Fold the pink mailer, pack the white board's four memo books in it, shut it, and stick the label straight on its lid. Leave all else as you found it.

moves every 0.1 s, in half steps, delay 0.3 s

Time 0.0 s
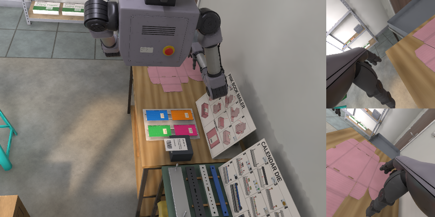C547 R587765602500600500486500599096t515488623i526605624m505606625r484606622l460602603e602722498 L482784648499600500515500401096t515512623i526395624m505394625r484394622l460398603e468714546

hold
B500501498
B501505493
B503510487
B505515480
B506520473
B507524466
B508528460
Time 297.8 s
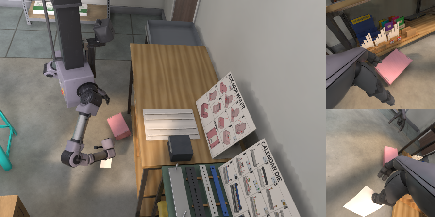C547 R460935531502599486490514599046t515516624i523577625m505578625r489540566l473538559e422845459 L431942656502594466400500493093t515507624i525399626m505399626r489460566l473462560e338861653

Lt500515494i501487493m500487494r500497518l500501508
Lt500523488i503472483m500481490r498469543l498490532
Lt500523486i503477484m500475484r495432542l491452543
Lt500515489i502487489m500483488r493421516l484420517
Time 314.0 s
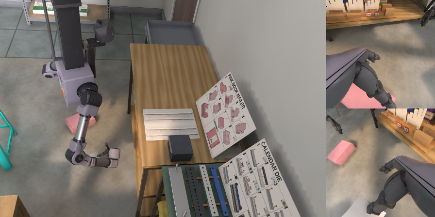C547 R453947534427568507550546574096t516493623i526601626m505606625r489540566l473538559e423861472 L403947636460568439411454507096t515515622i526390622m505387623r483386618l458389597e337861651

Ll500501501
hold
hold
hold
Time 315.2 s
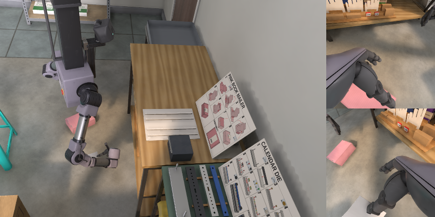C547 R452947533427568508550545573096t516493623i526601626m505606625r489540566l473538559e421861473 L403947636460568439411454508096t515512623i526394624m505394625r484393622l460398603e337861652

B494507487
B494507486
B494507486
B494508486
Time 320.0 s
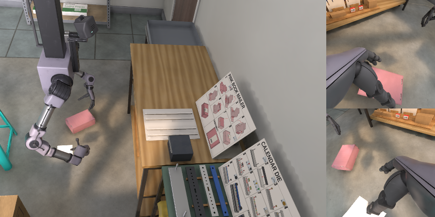C547 R405947540435568533573545551096t516492623i526602625m505606625r489540566l473538559e355861494 L396947653441568456419454538096t515512623i526394624m505394625r484393622l460398603e339861691

B494507487
B494507487
B495506488
B496505490
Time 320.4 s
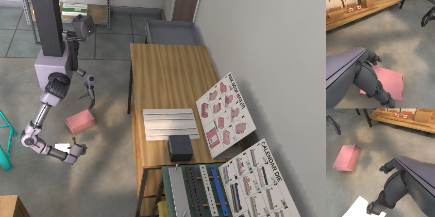C547 R400947542436568536575545548096t516492623i526602625m505606625r489540566l473538559e347861498 L396947656439568459421454541096t515512623i526394624m505394625r484393622l460398603e340861696

B497504492
B497503494
B498502496
hold
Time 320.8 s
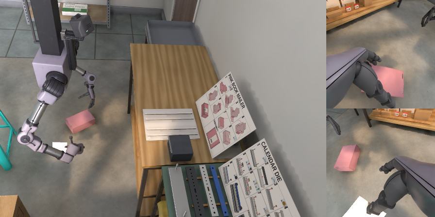C547 R396947544437568538577546545096t516492623i526602625m505606625r489540566l473538559e343861501 L395947657438568461422454544096t515512623i526394624m505394625r484393622l460398603e341861699

B500501499
B499501498
B498502495
B497504493
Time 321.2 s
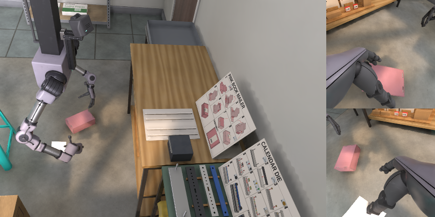C547 R394947544438568538577546544096t516492623i526603625m505606625r489540566l473538559e341861502 L395947658438568462423454545096t515512623i526394624m505394625r484393622l460398603e342861700

B496505491
B495506490
B494507488
B494507487
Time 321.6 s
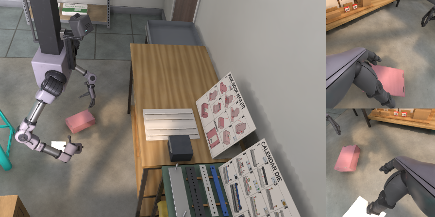C547 R393947545438568539578546543096t516492623i526603625m505606625r489540566l473538559e338861504 L395947658437568463424454546096t515512623i526394624m505394625r484393622l460398603e343861702

B494507485
B494508485
B493508486
B493508486
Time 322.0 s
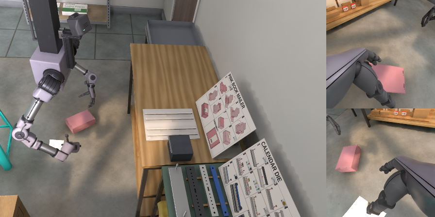C547 R389947547440568541579545541096t516492623i526603625m505606625r489540566l473538559e333861508 L395947661436568465425454548096t515512623i526394624m505394625r484393622l460398603e344861705

B494507485
B495507486
B495507488
B495506489
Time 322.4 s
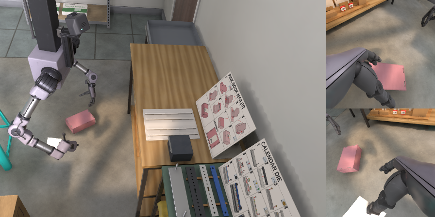C547 R383947550442568544581545537096t516492623i526603625m505606625r489540566l473538559e324861514 L394947663434568468428454552096t515512623i526394624m505394625r484393622l460398603e346861711

B496505491
B497504493
B497502495
B498501496
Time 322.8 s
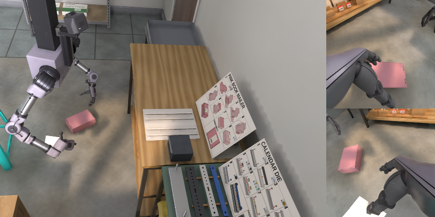C547 R379947553444568547583545533096t516492623i526603625m505606625r489540566l473538559e319861519 L395947665433568471430454555096t515512623i526394624m505394625r484393622l460398603e348861715

hold
B500501499
B499502497
B497503494
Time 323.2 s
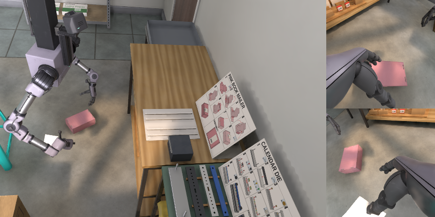C547 R377947553444568547583546532096t516492623i526603625m505606625r489540566l473538559e318861520 L394947666433568472430454556096t515512623i526394624m505394625r484393622l460398603e348861716

B496504492
B496505491
B495506489
B494507488
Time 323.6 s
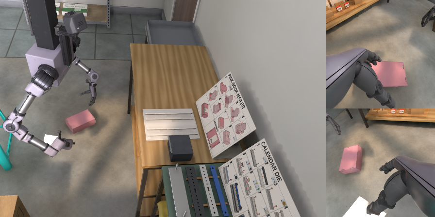C547 R376947554445568548583545531096t516492623i526603625m505606625r489540566l473538559e316861521 L395947666432568472431455556096t515512623i526394624m505394625r484393622l460398603e349861716

B494507487
B494508486
B494508485
B494508485
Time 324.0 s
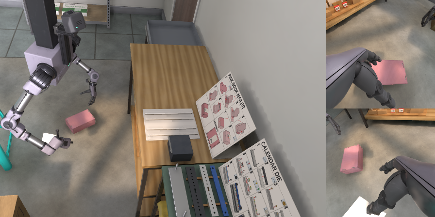C547 R372947557447568550584545528096t516492623i526604625m505606625r489540566l473538559e310861527 L395947668431568475433454559096t515512623i526394624m505394625r484393622l460398603e351861721

B494507485
B494507486
B494507487
B495506489
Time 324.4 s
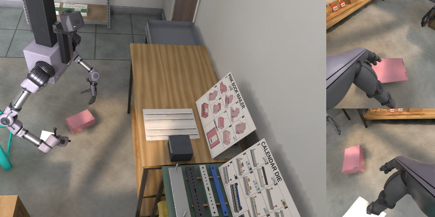C547 R367947560449568552586545525096t516492623i526604625m505606625r489540566l473538559e304861533 L395947671430568478436454562096t515512623i526394624m505394625r484393622l460398603e354861725

B495505490
B496505491
B497504493
B498503495
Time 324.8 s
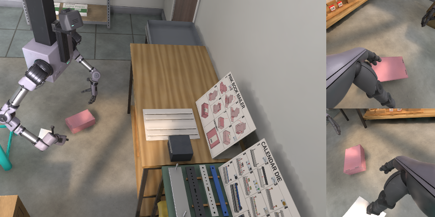C547 R363947563451568554586545522096t516492623i526604625m505606625r489540566l473538559e301861537 L395947672430568480438454564096t515512623i526394624m505394625r484393622l460398603e356861728

hold
hold
B499501498
B498502496
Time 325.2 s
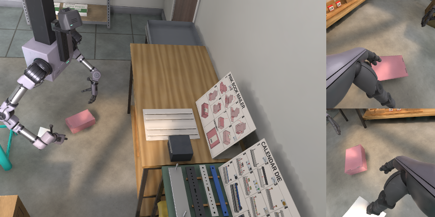C547 R361947565452568555587545520096t516492623i526604625m505606625r489540566l473538559e298861541 L395947674429568482439454565096t515512623i526394624m505394625r484393622l460398603e357861730

B497503494
B496504492
B496506490
B495506488
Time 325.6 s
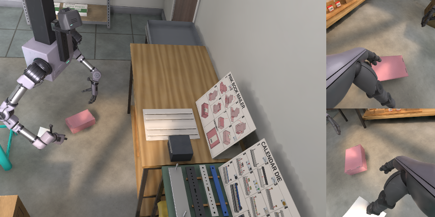C547 R360947565452568555587545519096t516492623i526604625m505606625r489540566l473538559e296861542 L396947673429568482440454566096t515512623i526394624m505394625r484393622l460398603e358861731

B494507487
B494507486
B494508485
B494508485
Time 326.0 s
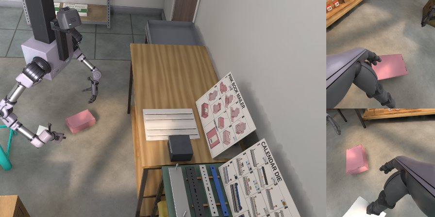C547 R357947568454568557588545516096t516492623i526604625m505606625r489540566l473538559e292861547 L396947675428568485442454568096t515512623i526394624m505394625r484393622l460398603e360861734

B493508485
B493508486
B494507487
B495507487
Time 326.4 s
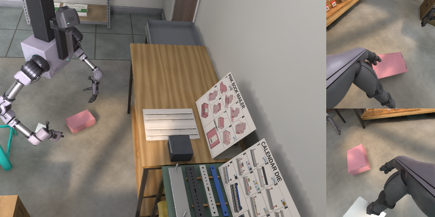C547 R353947572457568559588545512096t516492623i526604625m505606625r489540566l473538559e287861555 L396947678428568488445454570096t515512623i526394624m505394625r484393622l460398603e363861737

B495506488
B495505490
B496504492
B497504493
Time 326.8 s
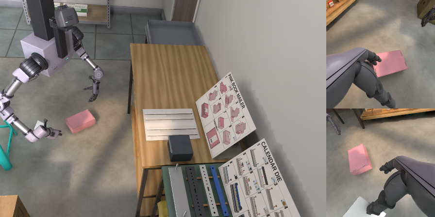C547 R349947576459568561589546509096t516492623i526604625m505606625r489540566l473538559e284861560 L397947680427568491448454572096t515512623i526394624m505394625r484393622l460398603e366861740

B498503495
hold
hold
B499501498
